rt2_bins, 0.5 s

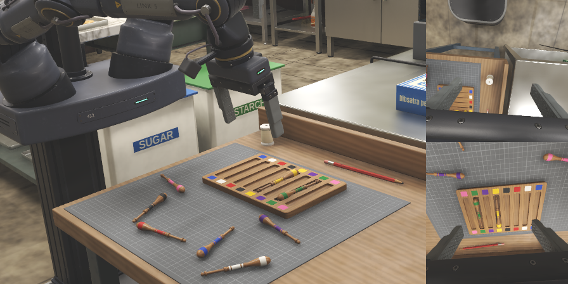R 677 -31 945, 0 23 -97, -100 0 0, 110. L 405 186 1062, 0 0 -100, 0 100 0, 110. Camera 1479 -739 1318, -74 57 -35, 63 77 -8

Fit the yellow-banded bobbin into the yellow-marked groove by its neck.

0 128 127 129 128 128 128 0 128 128 128 128 128 128 0
